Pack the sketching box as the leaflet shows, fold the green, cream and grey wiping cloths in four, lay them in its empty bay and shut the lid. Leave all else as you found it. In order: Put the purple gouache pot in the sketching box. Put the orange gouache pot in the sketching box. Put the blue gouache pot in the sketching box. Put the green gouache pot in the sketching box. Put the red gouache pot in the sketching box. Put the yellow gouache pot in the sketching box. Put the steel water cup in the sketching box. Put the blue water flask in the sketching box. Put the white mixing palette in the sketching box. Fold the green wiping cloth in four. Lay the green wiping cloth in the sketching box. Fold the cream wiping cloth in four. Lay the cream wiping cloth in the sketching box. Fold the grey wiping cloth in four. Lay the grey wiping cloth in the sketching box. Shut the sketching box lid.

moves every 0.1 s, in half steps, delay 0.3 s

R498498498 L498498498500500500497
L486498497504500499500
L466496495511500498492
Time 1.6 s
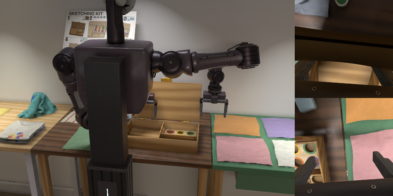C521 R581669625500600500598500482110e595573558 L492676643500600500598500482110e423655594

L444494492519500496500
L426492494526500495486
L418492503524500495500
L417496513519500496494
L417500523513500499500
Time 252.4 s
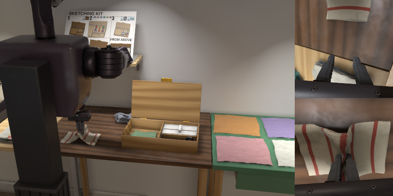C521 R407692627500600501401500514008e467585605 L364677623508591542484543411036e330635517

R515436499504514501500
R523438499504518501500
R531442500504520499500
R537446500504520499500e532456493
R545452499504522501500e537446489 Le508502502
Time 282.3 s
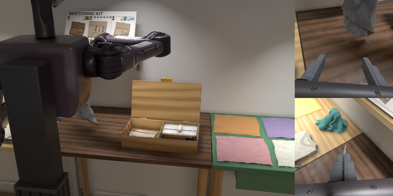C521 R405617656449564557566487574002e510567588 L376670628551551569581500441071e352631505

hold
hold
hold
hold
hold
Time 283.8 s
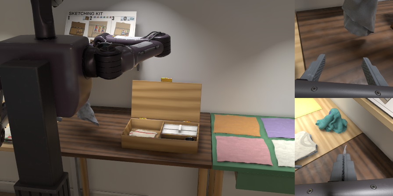C521 R405617656449564557566487574002e510567588 L376670628551551569581500441071e352631505

hold
L498498500500502500497
L495492503500508502497
L488486508498514502500
L481480512498522502500
L478476518497526504496
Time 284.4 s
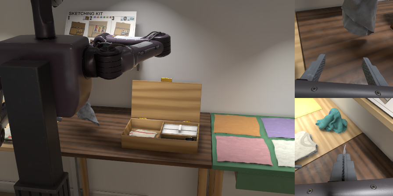C521 R405617656449564557566487574002e510567588 L376670628551551569580500441071e352631505

L479476520497528504500
L484476519497528504497e403510584
L490474518497530504500e396494584
L496474520497530504500e402484588
L502478519497528504500e414478588
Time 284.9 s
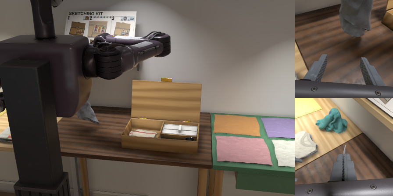C521 R405617656449565557566487574002e510567588 L372665632563554556566501425064e333638520

L506478520497528504495e424472588
R503498496502500500500 L508478520499528504500e434464590
L510478522499530504497e442458592
L509480524499530504500e453456594
L509480526499528504500e464454593
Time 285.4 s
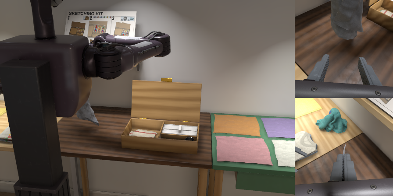C521 R405617656449565557566487574002e510567588 L371659638573558535543500410056e308633543

L509482524500524502500e474456582
L508484522500522502500e483458572
L505488515500518502500e492468560
L504490511500512502497e499478543
Le501490525
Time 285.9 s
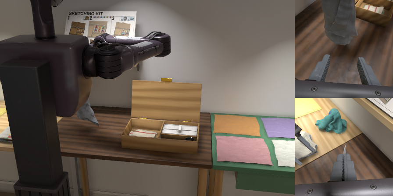C521 R405617656449564558566487574002e510567588 L373654646578561514518500402053e296621566

L502498498502502500500
R501498496
L501498496500500500500
hold
L502498498
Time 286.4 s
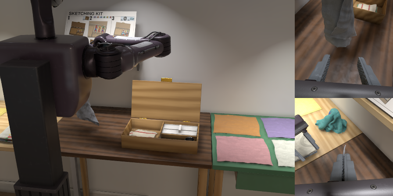C521 R405617656449564558566487574002e510567588 L374652649578562506508500400053e294616575

hold
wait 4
L503498495
hold
hold
hold
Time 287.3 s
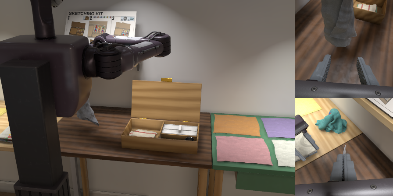C521 R405617656449564558566487574002e510567588 L374652649579562506508500400050e294616575

R501498496500494500500
R499498494500488500500
R500498492500482500500
R498498489500478500500
R498498489500478500500
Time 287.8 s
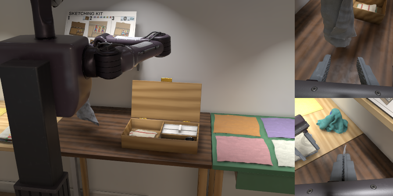C521 R405617656448564557565486575002e510567588 L374652649579562506508500400050e294616575

R498498489500478500500
R498498489500476502500
R498498489500476502500
R500498490500476500500
R501498488500476500500e498492502
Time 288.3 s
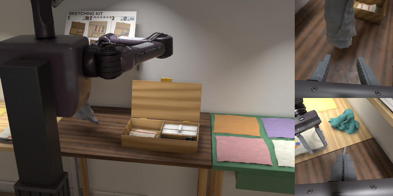C521 R404617654438564544548487587002e512568586 L374652649579562506508500400050e294616575

R499498487500478500500
R498498489500478500500
R498500489500476500500
R501500488500476500500
R501498488500476500500
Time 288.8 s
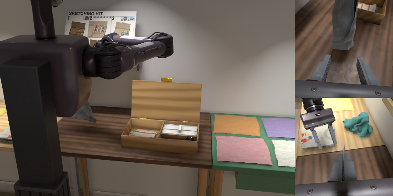C521 R403617652429564529527487595002e513567585 L374652649579562506508500400050e294616575

R501498488500478500500
R499498487500478500500
R501498488502476500500
R501498488502476500500
R501498488500478500500
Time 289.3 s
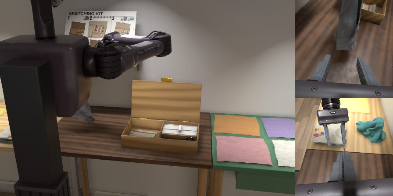C521 R402617649424564513505487599002e511566587 L374652649579562506508500400050e294616575

R501500488500478500500
R501500488500476500500
R502498488500476500500
R502498488500476500500
R502498488500478500500
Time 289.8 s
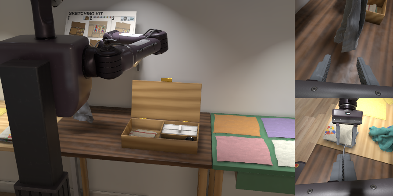C521 R402618647423564496483486598002e507565590 L374652649579562506508500400050e294616575

R501498488500478500500
R502498488500476500500
R502498488500476500500
R502498488500480498500
R502500490500482498500
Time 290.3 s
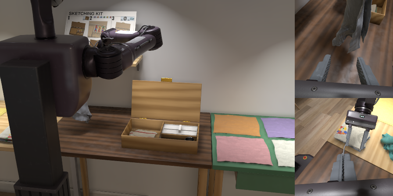C521 R402617644426564479462487592002e501561594 L374652649579562506508500400050e294616575

R502498490500486500500
R504498493500490500500
hold
hold
hold
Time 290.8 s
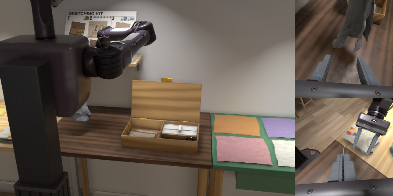C521 R402617642431565467447487584002e493556597 L374652649579562506508500400050e294616575

hold
hold
R501500496
R501500494
hold
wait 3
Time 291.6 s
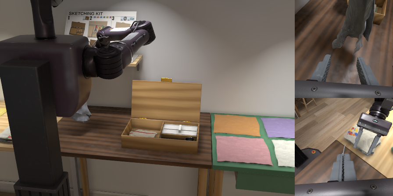C521 R402617642432565466446487583002e493556597 L374652649579562506508500400050e294616575

hold
hold
hold
hold
hold
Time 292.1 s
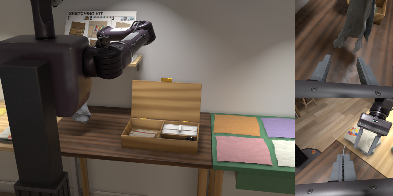C521 R402617642432565466446487583002e493556597 L374652649579562506508500400050e294616575

hold
hold
hold
hold
hold
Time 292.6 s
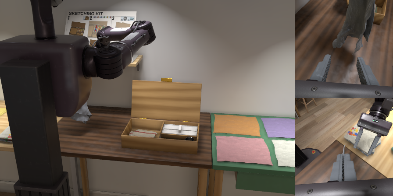C521 R402617642432565466446487583002e493556597 L374652649579562506508500400050e294616575

hold
L507496485500502500497e494490501
L514492470500504498500e483480492
L524490456501506496500e476474487
L532492447501508494500e481480486
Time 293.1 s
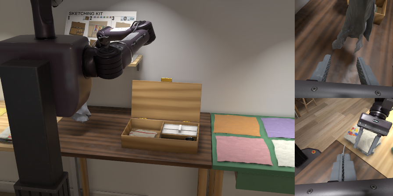C521 R402617642432565466446487583002e493556597 L374652649579562506508500400050e294616575

L540494447501508494494
L545498452499508494500
L545510460499506496494
L543522470
L541526480500502500494
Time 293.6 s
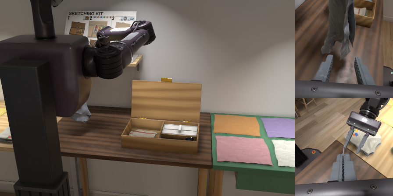C521 R402617642432565466446487583002e493556597 L381650638581559502502500400040e289611571

L537526489
L529520496502500500494
L521512498
L513506499
hold
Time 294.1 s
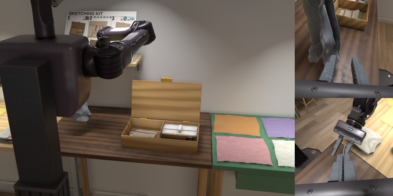C521 R402617642432565466446487583002e493556597 L392656631582557499499500400028e294617570

hold
hold
hold
L511504496
L520512494
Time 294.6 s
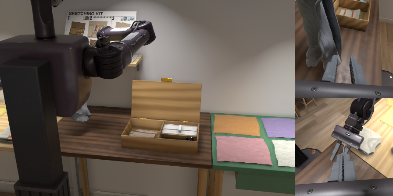C521 R402617642432565466446487583002e493556597 L395658631582557499499500400022e295619571

L524514495
L523514497
L519512498
L517508497
L509504498
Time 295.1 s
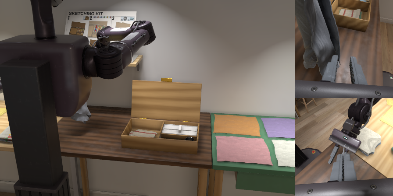C521 R402617642432565466446487583002e493556597 L399661631582557499499500400022e297621571

hold
hold
hold
hold
hold
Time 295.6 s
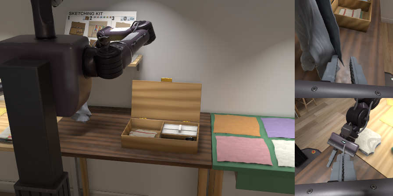C521 R402617642432565466446487583002e493556597 L401663631582557499499500400022e299622572

hold
hold
L505500497
L507502495500500500492
hold
hold
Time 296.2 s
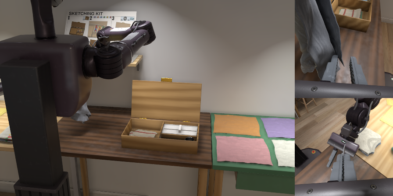C521 R402617642432565466446487583002e493556597 L401663631582557499499500400022e299622572

hold
L501498496500500500494
hold
L500498498500500500497
hold
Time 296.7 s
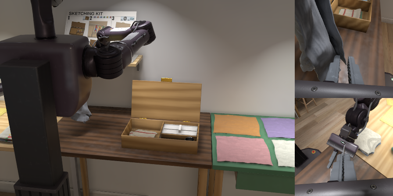C521 R402617642432565466446487583002e493556597 L402663631582557499499500400014e300623572

hold
hold
L503500496500500500497
hold
hold
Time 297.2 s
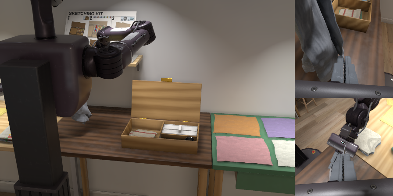C521 R402617642432565466446487583002e493556597 L402663631582557499499500400002e300623572

L500498498
hold
hold
R503498496502508502500
R501498496501516506500 L498498498502498502500
R503498496500524508500e543530480 L499496496
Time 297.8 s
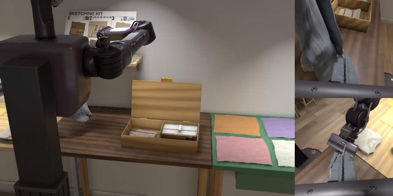C521 R402617642432565466446487583002e493556597 L402663631582557499499500400002e300623572

R503498496500530508500 L499494496
R503498496502534509500 L498494498502500500500
R500498498502534509500 L496494497
R502496498500534508500 L496494499502500500500
R504496499500534508500 L496494499502498502500
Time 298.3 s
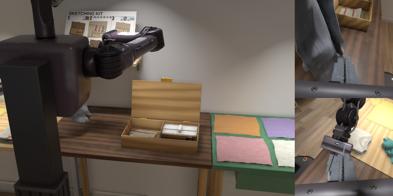C521 R402617642423561481465484592002e503562593 L401662630582558500500501400002e299622572

R504498501502534509500 L494494499502498502500
R504498501502534509500e531516470 L494494499502500500500
R506496501500534508500 L496492499504500501500
R506496501500534508500 L496490497
R506498501502534509500 L494492499
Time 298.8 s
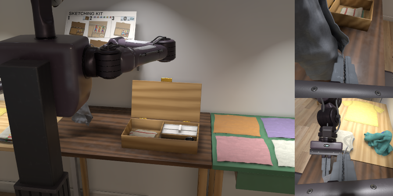C521 R403617643417554509498481598002e515572583 L400661631581559502501502400002e298621571

R508498502502534509500 L494494499502498500500
R508498502500534508500 L494492499
R508498502500534508500 L494490499502500502500
R509498504502534509500 L494490499502500502500
R509496504502532509500 L494492499
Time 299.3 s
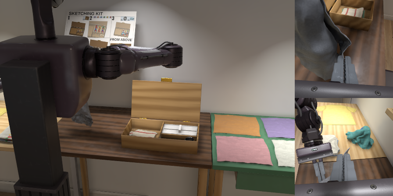C521 R405617644420548536531482593002e522576575 L399659631580559504501504400002e296621571

R512498502498532510500 L494492501504498503500
R512498501496532511500 L494490501507498504500
R510498500493530513500 L493490503509496506500
R510498502490530516500 L491490504509496506500
R510500502490530516500 L491490504509496506500
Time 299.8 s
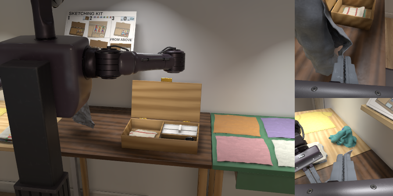C521 R407616645431542559560487579002e524581571 L397657632579561506502507400002e295619570

R512500502490528516500e495508503 L491490506509496508500
R512500502490528516500 L491488506509496508500
R512502502490528516500 L492486507509498506500
R514502503490528516500 L492486507509498506500
R516500503490530516500 L490486508511496508500
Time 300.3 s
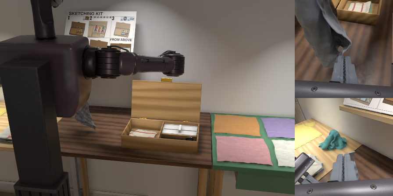C521 R410616646443539572579502561002e523585571 L394655633575565513505514401002e293616569

R514500503490530516500 L490486510511496508500
R514502503490528516500 L492484509509496506500
R516502503490528516500e487512512 L492484511509496506500
R516502503490530516500e482512517 L492486511509496506500
R516504503488530516500 L494486511509496508500
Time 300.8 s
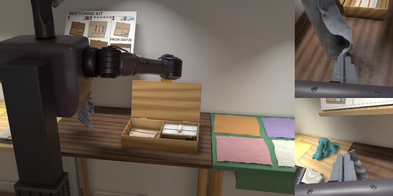C521 R414617648460538583591522534002e521589573 L392651636570568521506524403002e291614570

R516504503488528516500 L494486509509496508500
R518504504490528518500 L496484511512498511500
R518504502492528521500 L495484513513498515500
R518506502492526521500 L495484515513496517500
R518506504492526521500 L496484518511496515500
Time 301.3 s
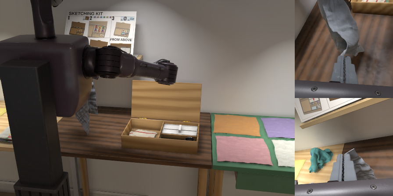C521 R418618650477542588592539505002e516595576 L389647640564571530508532406002e290612571

R518506504492526521500 L498482520511496515500
R520508504492526521500 L495482522513496517500
R520508504492526521500 L495482523513496517500
R520508504492526521500 L497482524513496515500
R520510504492526521500 L499482524513496515500e518494539
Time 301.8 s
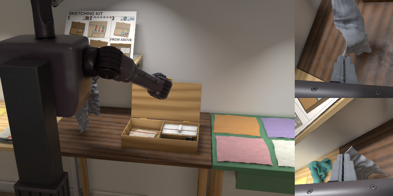C521 R423620651490547588580556479002e509610573 L388643645552576540505544410002e292611577

R520510504492526521500 L499482524513496517500e515482544
R520508504492526521500 L499482524513496517500e513478544
R518508504490528520500 L499482522511496515500e514478540
R516510503492526521500 L500484520511498515500e519482537
R516508503492526521500 L500484518509498514500e523488536
